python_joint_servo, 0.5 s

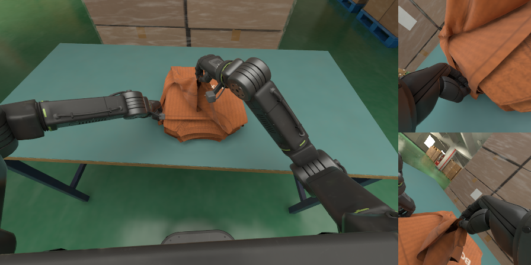R joints 39 21 -34 117 23 -68 22, 568 -32 207, 44 24 -87, 76 41 50, 0, tips 13 38 102, 17 47 105, 4 46 105, -11 40 102, -23 43 92. L joints 80 40 -106 97 42 -49 69, 573 137 13, 0 0 -100, -98 18 -1, 0, tips 14 -38 102, 18 -49 105, 3 -48 105, -11 -44 102, -23 -45 92. Torso joints 691. Base. Head -3 55. Camera 125 -4 550, 57 -3 -82, -5 -100 0
right.servo_j([0.673, 0.371, -0.593, 2.040, 0.407, -1.190, 0.387])
right.gripper.move(0.000)
right.move_thumb(0.013, 0.038, 0.102)
right.move_index(0.017, 0.047, 0.105)
right.move_middle(0.004, 0.046, 0.105)
right.move_ring(-0.011, 0.040, 0.102)
right.move_little(-0.023, 0.043, 0.092)
left.servo_j([1.395, 0.703, -1.845, 1.692, 0.726, -0.856, 1.211])
left.gripper.move(0.000)
left.move_thumb(0.014, -0.038, 0.102)
left.move_index(0.018, -0.049, 0.105)
left.move_middle(0.003, -0.048, 0.105)
left.move_ring(-0.011, -0.044, 0.102)
left.move_little(-0.023, -0.045, 0.092)
torso.move(0.691)
base.move(0.000, 0.000, 0.000)
head.move(-0.052, 0.961)

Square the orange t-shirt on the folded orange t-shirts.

right.servo_j([0.673, 0.372, -0.592, 2.042, 0.407, -1.191, 0.387])
right.move_thumb(0.017, 0.067, 0.083)
right.move_index(0.016, 0.027, 0.095)
right.move_middle(0.004, 0.037, 0.100)
right.move_ring(-0.011, 0.041, 0.102)
left.servo_j([1.424, 0.723, -1.837, 1.724, 0.761, -0.879, 1.190])
left.move_thumb(0.017, -0.065, 0.084)
left.move_index(0.016, -0.029, 0.096)
left.move_middle(0.004, -0.038, 0.100)
left.move_ring(-0.011, -0.043, 0.102)
head.move(-0.052, 0.960)
